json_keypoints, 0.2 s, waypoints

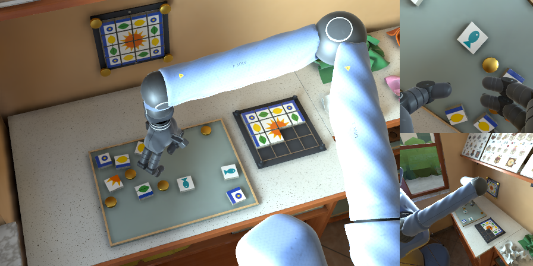R 707 59 66, 0 -1 -100, -60 80 -1, 45, tips 0 -34 159, 15 33 161, -15 33 160. Base. Camera -117 233 1358, 55 -19 -81, -31 -95 1
{"arm": {"points": [706.6, 60.0, 185.6, 726.4, 32.7, 66.0, 687.8, 84.6, 65.2], "thumb": [0.0, -34.2, 158.8], "index": [15.2, 33.1, 160.5], "middle": [-15.2, 33.2, 160.2]}, "base": [0.0, 0.0, 0.000]}

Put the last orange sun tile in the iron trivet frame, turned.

{"arm": {"points": [704.3, 109.3, 185.6, 720.7, 80.9, 65.8, 688.8, 137.1, 65.5], "thumb": [0.0, -33.6, 158.9], "index": [15.2, 33.1, 160.4], "middle": [-15.2, 33.3, 160.1]}}
